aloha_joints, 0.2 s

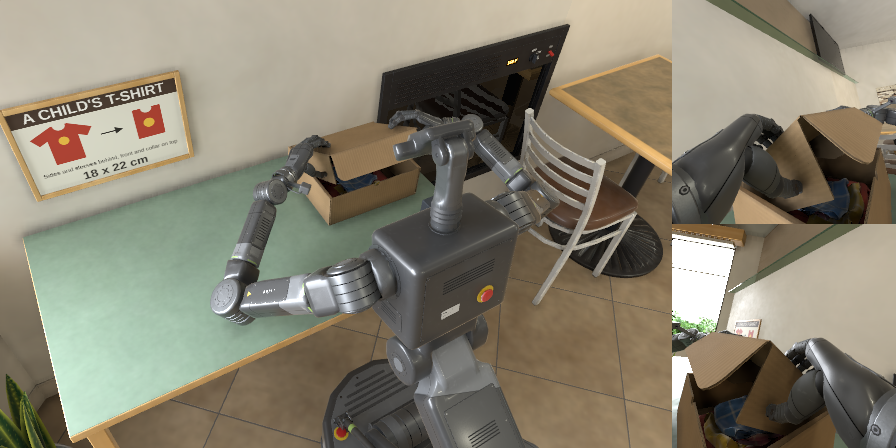R joints 36 56 -12 94 137 -51 -43, 530 -250 180, 19 84 -51, 57 33 75, 65, tips 14 6 124, 21 86 125, 4 86 125, -13 84 122, -28 83 109. L joints 55 38 -42 105 101 -26 -13, 538 10 180, 14 -85 -51, -55 36 -75, 67, tips 14 -5 125, 21 -88 126, 4 -88 125, -13 -88 122, -26 -85 110. Torso joints 190. Base. Camera -514 648 1157, 59 -39 -71, -51 -86 4
[0.965, 0.662, -0.740, 1.837, 1.768, -0.448, -0.226, 0.70, 0.014, -0.005, 0.125, 0.021, -0.088, 0.126, 0.004, -0.088, 0.125, -0.013, -0.088, 0.122, -0.026, -0.085, 0.110, 0.632, 0.982, -0.218, 1.649, 2.399, -0.884, -0.743, 0.68, 0.014, 0.006, 0.124, 0.021, 0.086, 0.125, 0.004, 0.086, 0.125, -0.013, 0.084, 0.122, -0.028, 0.083, 0.109, 0.190, 0.000, 0.000, 0.000]

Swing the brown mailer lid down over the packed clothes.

[0.958, 0.667, -0.731, 1.838, 1.779, -0.452, -0.237, 0.69, 0.016, -0.006, 0.125, 0.021, -0.088, 0.126, 0.004, -0.088, 0.125, -0.013, -0.087, 0.122, -0.026, -0.085, 0.111, 0.632, 0.983, -0.212, 1.638, 2.403, -0.895, -0.745, 0.66, 0.016, 0.007, 0.125, 0.021, 0.084, 0.125, 0.004, 0.084, 0.125, -0.013, 0.084, 0.122, -0.028, 0.083, 0.109, 0.190, 0.000, 0.000, 0.000]
